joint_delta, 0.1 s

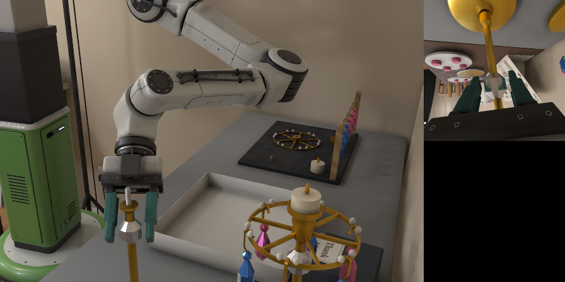R joints 11 68 95 118 -24 -70 -62, 492 -520 977, 24 -74 -63, 95 31 0, 50. Torso joints 484. Base. Camera 759 -1019 1367, -24 89 -39, 96 27 1

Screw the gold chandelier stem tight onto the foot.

R508509493488467494510501 B500500500
